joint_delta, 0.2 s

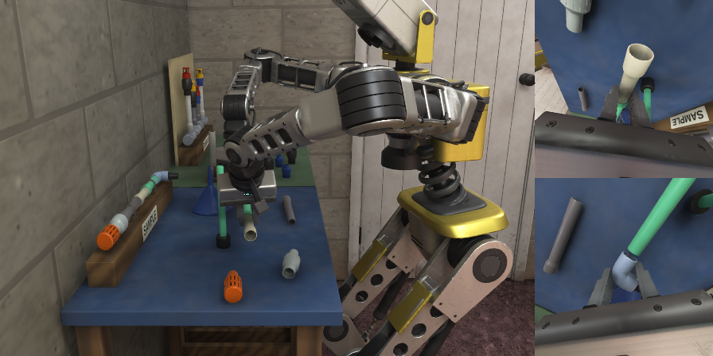R joints 103 36 -110 111 -82 75 -57, 394 -121 79, -3 0 -100, 77 63 -2, 35. L joints 107 40 -120 107 -58 46 134, 407 67 82, -8 -49 -87, 99 -10 -4, 18. Torso joints 297. Base. Camera 551 1044 472, -18 -94 -29, -98 19 -2

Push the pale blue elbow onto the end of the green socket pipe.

R497488502494500499506490 L500500500500500500500482 B500500500
